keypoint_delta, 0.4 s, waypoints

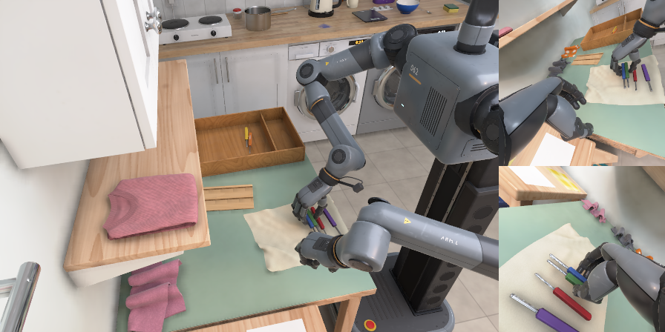R 154 837 739, 0 100 0, -94 0 -35, 22, tips 17 28 123, 25 67 125, 6 66 124, -14 65 121. L 139 718 495, 12 98 13, 78 -1 -63, 40, tips 17 -19 123, 26 -75 125, 6 -75 125, -13 -40 67. Base. Camera 1699, -3 64 77, 100 5 0

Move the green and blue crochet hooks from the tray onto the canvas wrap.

R500510500486501496514501506t500508498i500495499m500497499r500498499 L500500500496500503503500497t500500500i500500500m500500500r500500500 B500500500
